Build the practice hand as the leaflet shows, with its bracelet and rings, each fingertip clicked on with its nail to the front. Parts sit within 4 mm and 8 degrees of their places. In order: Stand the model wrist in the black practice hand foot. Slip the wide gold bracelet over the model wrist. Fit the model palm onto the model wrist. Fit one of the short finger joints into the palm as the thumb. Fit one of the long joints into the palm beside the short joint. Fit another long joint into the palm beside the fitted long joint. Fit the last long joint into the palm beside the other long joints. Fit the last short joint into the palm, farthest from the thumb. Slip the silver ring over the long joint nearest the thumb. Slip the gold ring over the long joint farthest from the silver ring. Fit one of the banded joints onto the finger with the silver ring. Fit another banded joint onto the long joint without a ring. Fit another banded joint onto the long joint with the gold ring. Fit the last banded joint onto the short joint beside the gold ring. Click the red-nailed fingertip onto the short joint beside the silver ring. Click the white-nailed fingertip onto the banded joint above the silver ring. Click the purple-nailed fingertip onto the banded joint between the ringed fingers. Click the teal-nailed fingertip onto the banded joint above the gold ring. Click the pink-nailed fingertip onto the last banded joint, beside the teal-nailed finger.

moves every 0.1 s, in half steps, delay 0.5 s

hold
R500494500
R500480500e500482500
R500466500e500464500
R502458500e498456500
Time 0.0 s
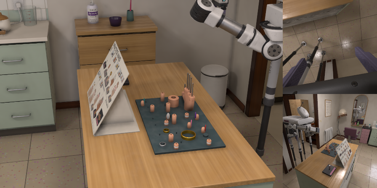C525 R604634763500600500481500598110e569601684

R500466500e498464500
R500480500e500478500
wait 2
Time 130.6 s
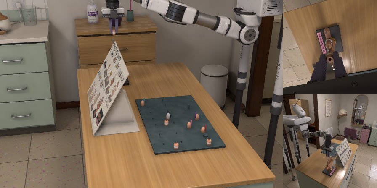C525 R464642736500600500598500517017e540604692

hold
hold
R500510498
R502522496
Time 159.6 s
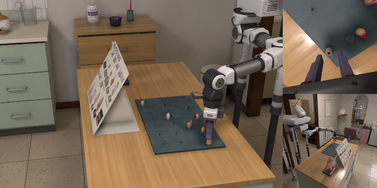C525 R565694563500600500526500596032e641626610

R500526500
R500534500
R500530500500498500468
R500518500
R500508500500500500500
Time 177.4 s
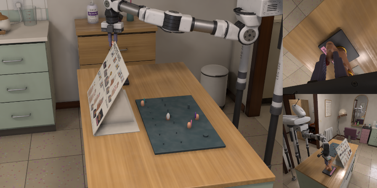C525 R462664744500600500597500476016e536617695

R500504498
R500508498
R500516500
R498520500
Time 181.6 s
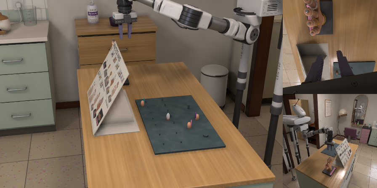C525 R481642705499600500591501541031e554601654

R552560397500450500500e577522442
R552558397500450500500e579524446
R552560395500450500500e577522454
R552560395500450500500e577520460
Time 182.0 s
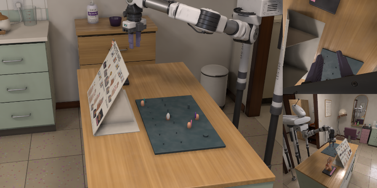C525 R493647681499600500568501573031e570601635

R552560397500450500500e577520466
R552558397500450500500e573522472
R552558397500450500500e569524475
R552560397500452500500e566524479
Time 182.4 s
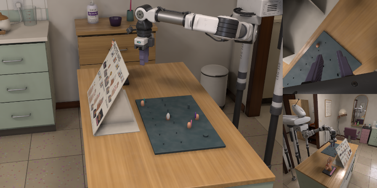C525 R504659660499600500538501593031e586606622

R550558399500454500500e560526483
R544558411500458500500e550528487
R536552429500466500500e538524491
R521540458500478500500
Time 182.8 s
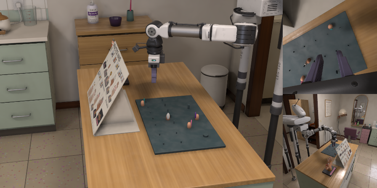C525 R515672638499600500502500600031e602610615

R510528480
R502516494498496500500
R500508498
hold
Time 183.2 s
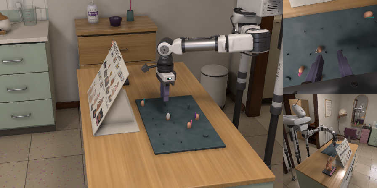C525 R525684618500600500469500595031e615616611

hold
hold
R500510500500498500500
R500522500500496500500
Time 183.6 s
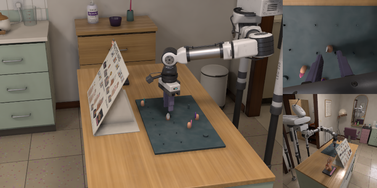C525 R528690612500600500460500591031e618619610

R498536500
R498542500
R500540500e492514500
R500530500500500500469
R500514500
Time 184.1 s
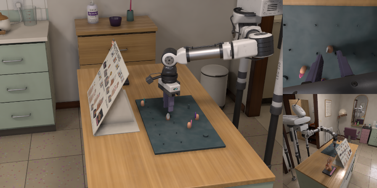C525 R528691612500600499459500591031e618619610

hold
R500502500
hold
hold
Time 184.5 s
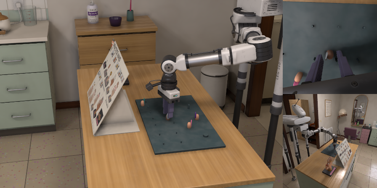C525 R528699612500600500458500591031e617623610

hold
hold
R500488502
R496474506
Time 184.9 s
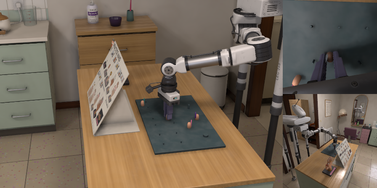C525 R528701612500600500458500591017e616624610

R487456524500508500500
R477444546500518500500
R462436571500524500500e462466509
R454432587500528498500e450464513
R450430595500530498500e436464519
R450430597502532500500e438468521
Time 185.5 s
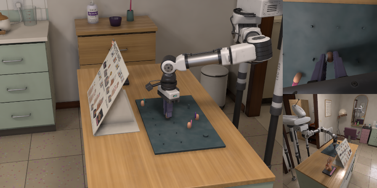C525 R528698613500600500458500591016e617623610

R450430597502532500500e435468525
R450430595500532500500e433470529
R448432595500532500500e429470535
R448430597500532500500e427470540
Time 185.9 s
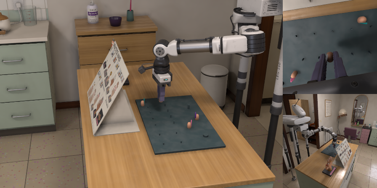C525 R520684628500600499475501597016e609616612

R450430597500532500500e427472544
R450430597500532500500e427474550
R448430595500532500500e427474556
R448432595500532500500e429474563
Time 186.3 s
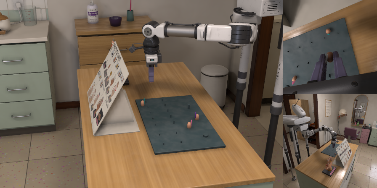C525 R509670648500600500498500600016e596610617

R450432597500532500500e431474569
R450432595500530500500e434478573
R454438589500528502500e440480573
R458450579500524502500e449484569
